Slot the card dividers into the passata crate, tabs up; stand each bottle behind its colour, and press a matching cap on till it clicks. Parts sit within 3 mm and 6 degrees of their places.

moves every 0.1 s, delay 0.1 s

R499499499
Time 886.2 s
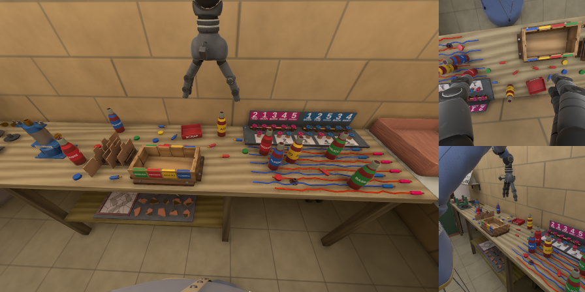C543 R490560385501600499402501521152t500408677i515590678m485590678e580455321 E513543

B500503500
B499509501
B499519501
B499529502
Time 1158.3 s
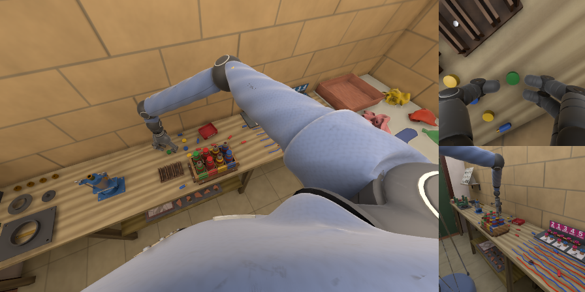C557 R411724386500600500404500528042t500467659i515531660m485531660e505583381 E485557

R499511498
R499507499
R500503499
R500501499
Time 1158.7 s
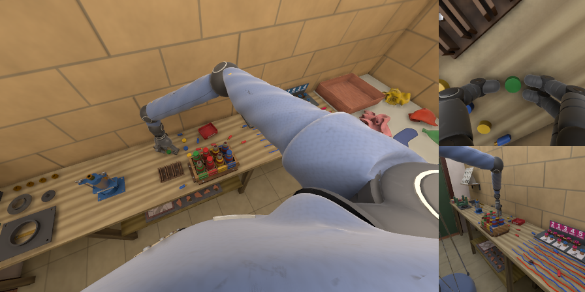C557 R411730386500600500404500528042t500467659i515531660m485531660e504587380 E485557

hold
hold
Rt500505500i500496500m500496500
Rt500506500i500495500m500495500
Ri500495500m500495500
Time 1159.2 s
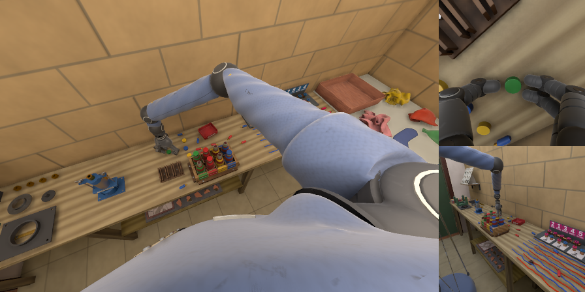C557 R411730386500600500404500528038t500469659i515529660m485529660e504587380 E485557

Rt500503500i500495500m500495500
Rt500502500i500495500m500495500
Rt500502500i500495500m500495500
Rt500503500i500495500m500495500
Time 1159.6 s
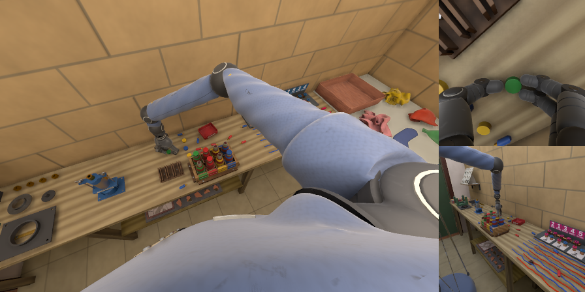C557 R411730386500600500404500528027t500474659i515523660m485523660e504587380 E485557

Rt500504500i500495500m500495500
Rt500499500i500495500m500495500
Rt500500499i500499499m500499499
Rt500503497i500498498m500498498
Rt500507497i500498498m500497498
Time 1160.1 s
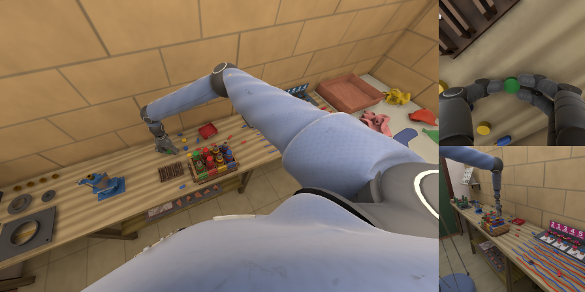C557 R411730386500600500404500528023t500474659i515519660m485519660e504587380 E485557

Ri500497498
Rt500506498i500495498m500495498
hold
hold
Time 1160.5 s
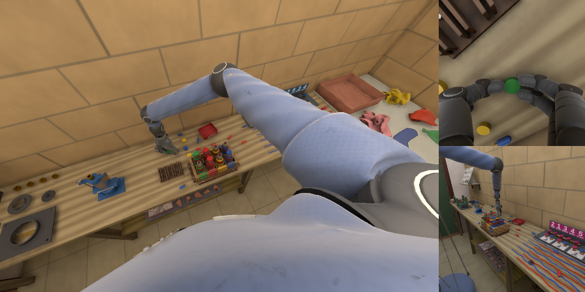C557 R411730386500600500404500528021t500476658i515520660m485520660e504587380 E485557

R500494499
R500486499
R499475499
R499465498e503478507
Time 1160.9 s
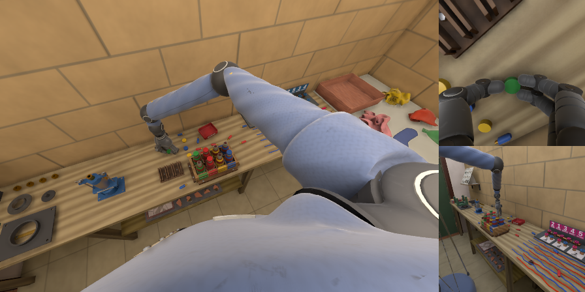C557 R411728386500600500404500528021t500476658i515520660m485520660e505586380 E485557

R503456496500499500500
R509452492500498500500
R520456485500497500500
R529463479e528476512
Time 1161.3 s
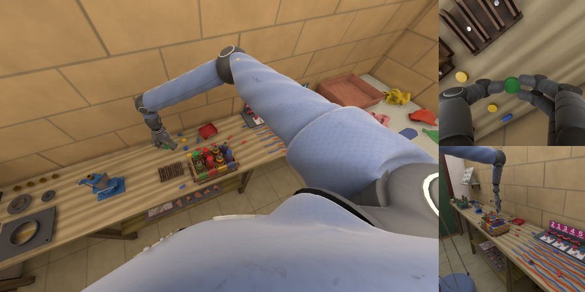C557 R413711385499600500404499527021t500476658i515520660m485520660e511574385 E485557

R534468476499498499500e532478511
R535469475499497499500e533480510
R536470474499497500500e533481509
R536469474499497500500
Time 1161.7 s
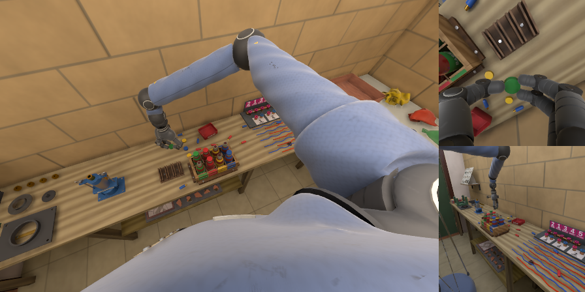C557 R427697376499600501403499523021t500476658i515520660m485520660e525564390 E485557

R536470474499497499500
R537472473499497499500
R538478472499497499500
R541486471499497499500e532492502
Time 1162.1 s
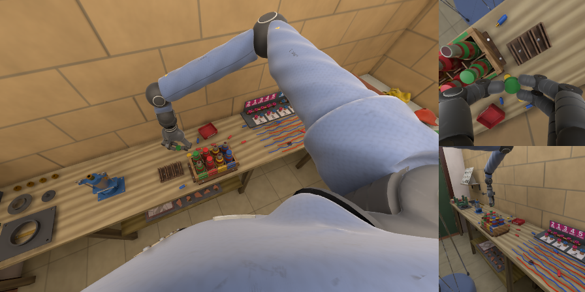C557 R442684365498600501402498519021t500476658i515520660m485520660e539556393 E485557

R542492470e532495501
R540495471500498500500e531497501
R535498475
R528498480499499499500
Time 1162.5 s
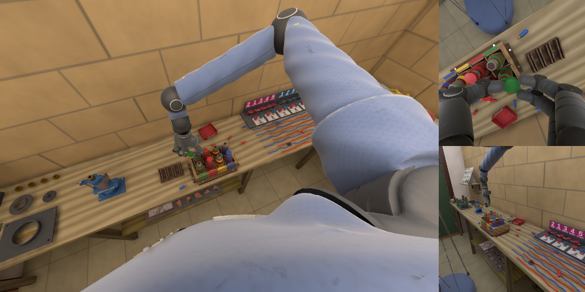C557 R460680354498600501401498515021t500476658i515520660m485520660e552553394 E485557

R518497486499499499500
R510500490
R504499495
hold
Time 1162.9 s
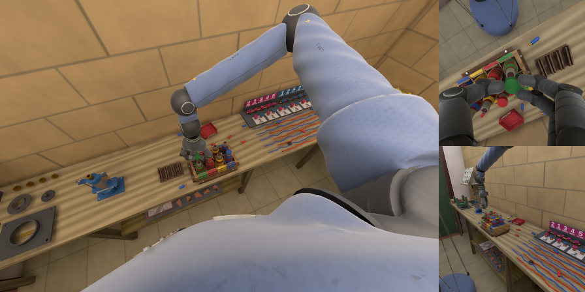C557 R469678348498600500401498514021t500476658i515520660m485520660e559552394 E485557

hold
Rt500505499i500494497m500494497
hold
hold
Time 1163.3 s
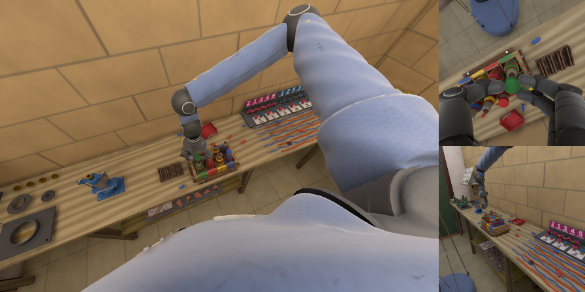C557 R470678348498600500401498514021t500476658i515520660m485520660e559552394 E485557

hold
hold
R498499498
hold
hold
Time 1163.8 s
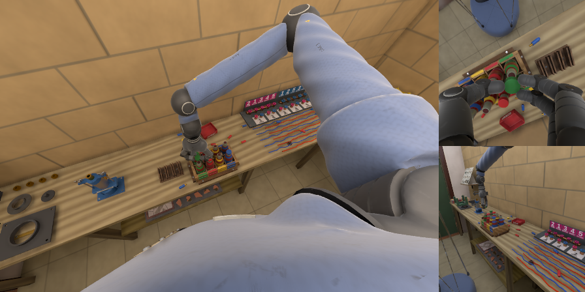C557 R469678348498600500401498514021t500476658i515520660m485520660e559552394 E485557

hold
R499506499
R499513498
R499520498500500501500
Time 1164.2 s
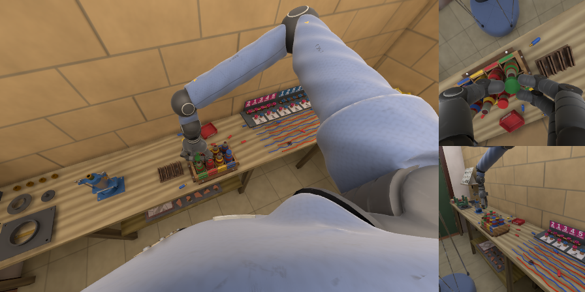C557 R469680348499600500401499514021t500476658i515520660m485520660e559553394 E485557

R499523499e505516499
R501520498
R500512499
R499508499
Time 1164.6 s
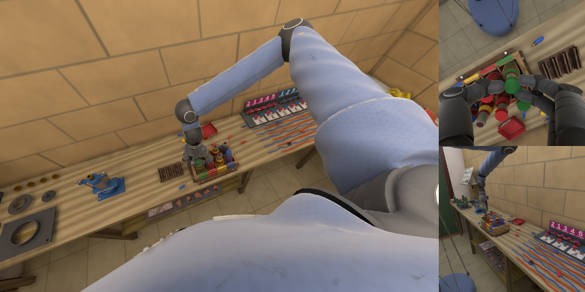C557 R469690347498600500401498514021t500476658i515520660m485520660e558560394 E485557

R499505499
hold
R500500498
hold
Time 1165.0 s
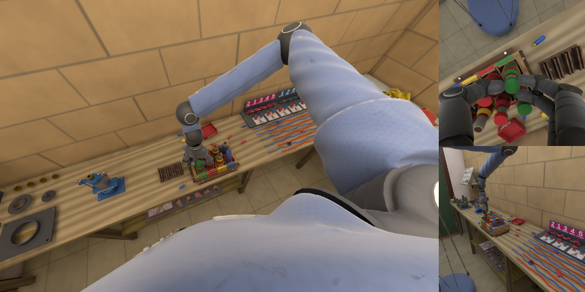C557 R469692347498600500401498514021t500476658i515520660m485519660e559563394 E485557

R499499499
R499499499
hold
Rt500504499i500496498m500495498
R499498499t500501499i500498499m500498499
R499497499t500499500i500501500m500501500
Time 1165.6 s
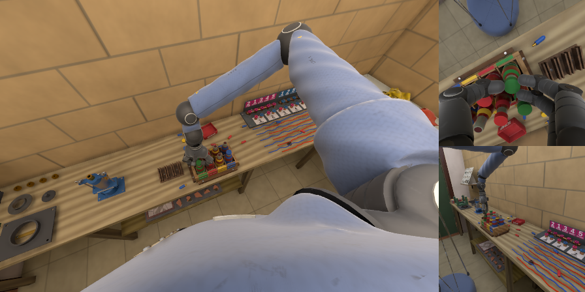C557 R469692347498600500401498514022t500476659i515520660m485519660e559563394 E485557

R499495499t500498500i500502500m500502500
R499494498t500497500i500504500m500504500
R499492498t500496500i500504500m500504500
R499492499t500498500i500504500m500504500
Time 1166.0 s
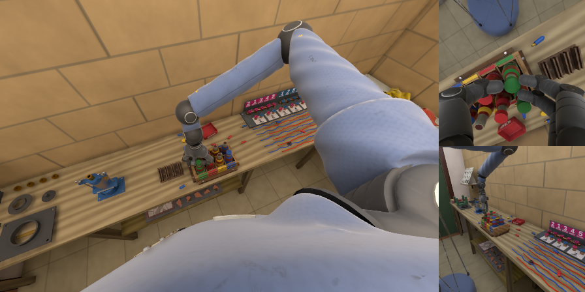C557 R469690347497600500401498514027t500473659i515522660m485522660e559562394 E485557

R500494499i500503500m500503500
Rt500501500
hold
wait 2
R498499499500500498500t500506500i500495500m500495500
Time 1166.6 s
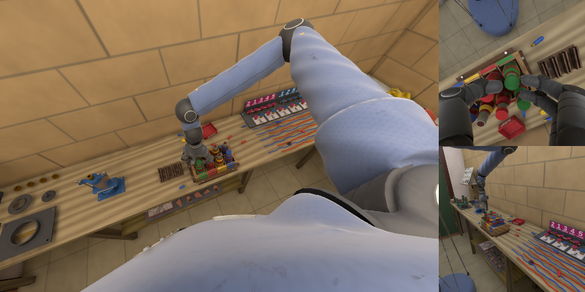C557 R469689347498600500401498514031t500472659i515526660m485526660e559561394 E485557

R498499499500500497500
R498499499i500495500m500495500
Rt500503500i500495500m500495500
Rt500502500i500495500m500495500
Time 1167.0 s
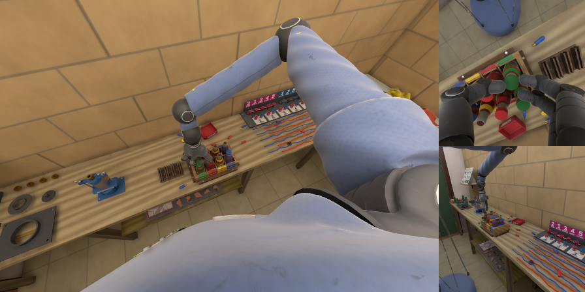C557 R469689347500600500401500514021t500478658i515521660m485521660e556560394 E485557

Rt500502500i500495500m500495500
R499500499t500503500i500495500m500495500
Rt500504500i500495500m500495500
Rt500504500i500495500m500495500
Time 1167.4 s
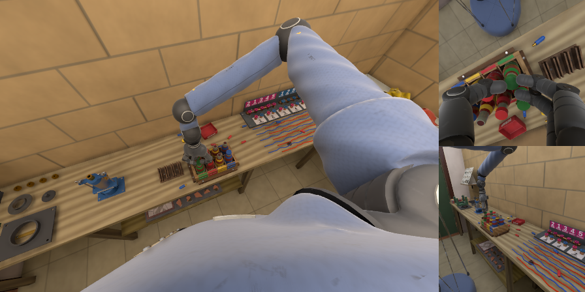C557 R469689348500600500401500514013t500480659i515516660m485516660e556560394 E485557

Rt500504500i500495500m500495500
Rt500504500i500495500m500495500
Rt500504500i500495500m500495500
Rt500505500
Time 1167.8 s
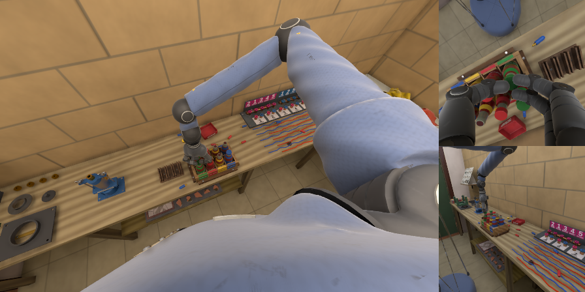C557 R469689348500600500401500514003t500485659i515510660m485510660e556560394 E485557

Rt500505500
R499500498t500502500
Rt500502498i500497499m500497499
R500501499t500506496i500494497m500494497
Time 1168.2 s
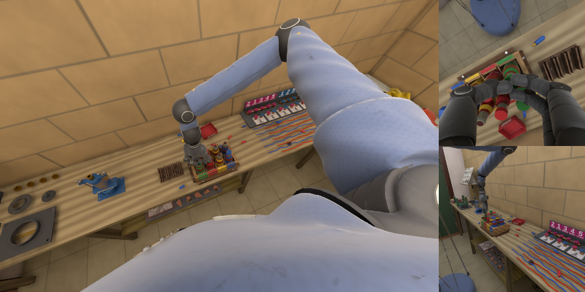C557 R469689347500600500401500514000t500490659i515507660m485507660e556561394 E485557

R500501499t500510493i500492495m500492495
R499502499t500507495i500494496m500494496
R499503498t500502499i500499499m500499499
R499504498t500499501i500501501m500501501
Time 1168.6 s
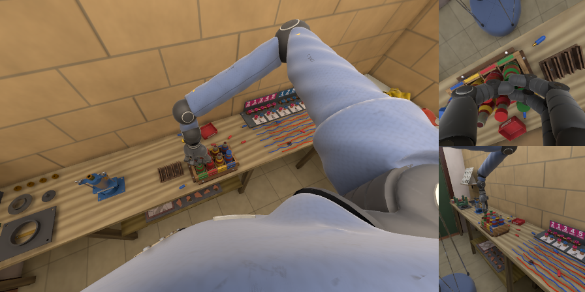C557 R469690348500600500401500514000t500493656i515503658m485503658e556561394 E485557

R500507498t500503499i500498500m500498500
R500509499t500508496i500494497m500494497
R500511499
R500513499
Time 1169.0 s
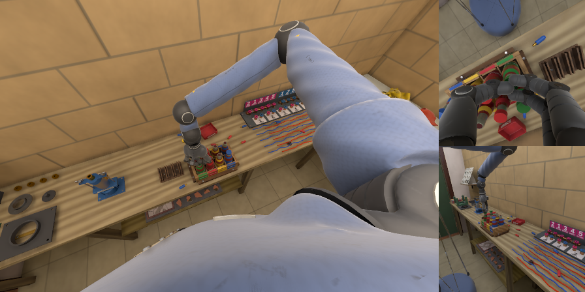C557 R469691348500600500401500514000t500493656i515503657m485503657e556562394 E485557

R501514499
hold
hold
R501509498
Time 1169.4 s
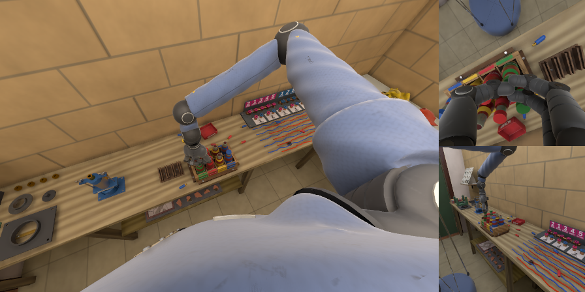C557 R468691349500600500401500514000t500494654i515503655m485503655e556563395 E485557

R501505498e500500500
R501502498e501499500
R501499498
hold
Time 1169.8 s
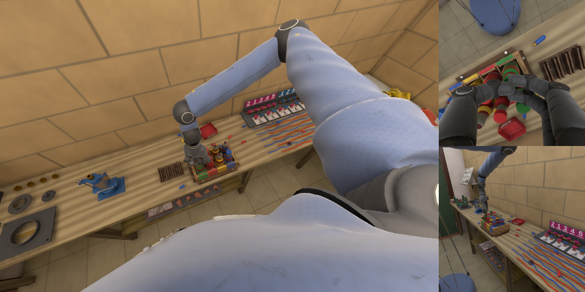C557 R469691348500600500401500514000t500494655i515503657m485503657e556561394 E485557

R500500498
hold
Rm500495498
Rt500505497i500495498
R500495499t500498499i500503500m500503500
R499488499t500485503i500514502m500514502
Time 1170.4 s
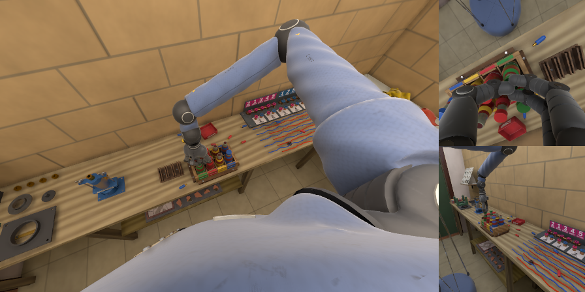C557 R469690348500600500401500514000t500494656i515504658m485503658e556561394 E485557

R498478500t500478504i500520502m500520502
R496471503t500477504i500524502m500524502
R489475514500502499500
R481485525500503499500e495486501
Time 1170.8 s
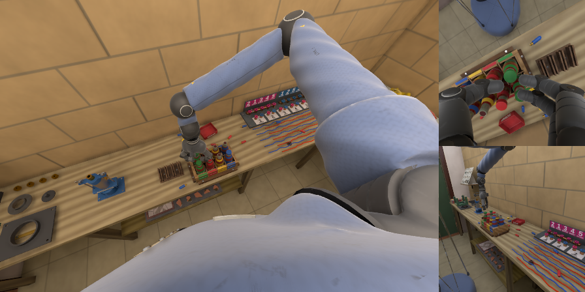C557 R468681349500600500401500514031t500471660i515525660m485525660e557556394 E485557

R475494536500505500500e493492500
R472501541500506500500e491499500
R472508542500506500500t500500499e487506500
R472513541501506500500e486509500
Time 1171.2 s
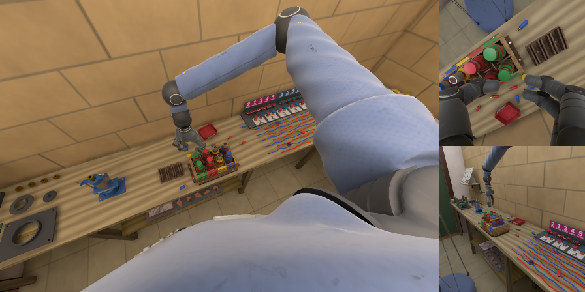C557 R459681363501600500402501520041t500467660i515531660m485531660e553554394 E485557

R473518539501507501500e482515499
R475523536501507501500e482518498
R479533532501507500500e481524498
R480538529501507500500e480527497
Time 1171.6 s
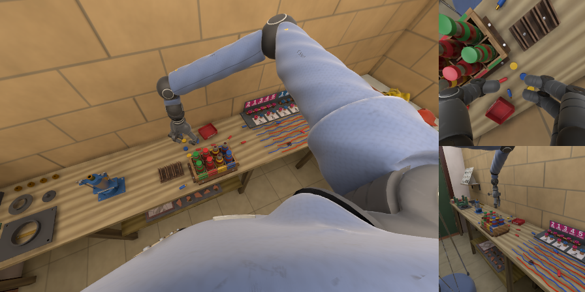C557 R446690381501600499405501531041t500467659i515531660m485531660e545558394 E485557

R482541525501506501500e481529496
R485538523502505501500e483529494
R490536514502503501500e486528494
R495532507501502501500e490523495
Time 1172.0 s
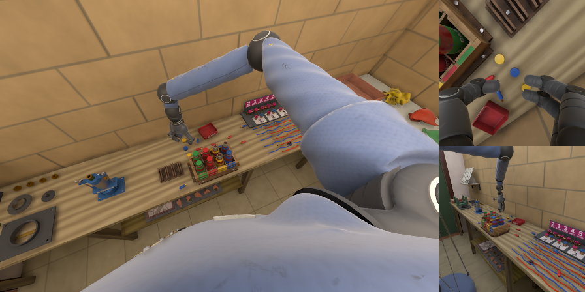C557 R439706392501600499408501539041t500467659i515531660m485531660e536568392 E485557

R498523501e494517497
R499513499e497512498
R499505498501500500500
hold
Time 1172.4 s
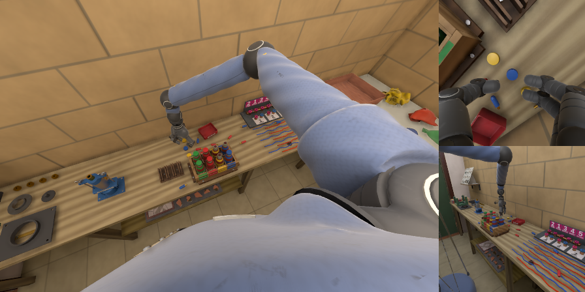C557 R438715394500600499408501540041t500467659i515531660m485531660e533575390 E485557

hold
hold
R500500499
hold
hold
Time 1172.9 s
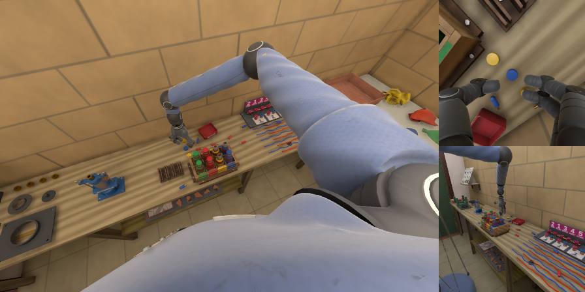C557 R438715393500600500408501540041t500467659i515531660m485531660e533575390 E485557

R499498499
hold
hold
R499505499
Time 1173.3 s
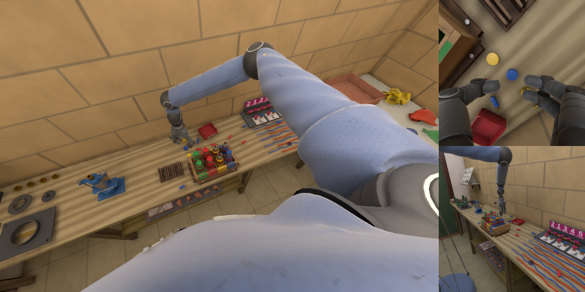C557 R438715394500600500408501540041t500467659i515531660m485531660e533575390 E485557

R500512499
R500521499
R500527500
R500526499
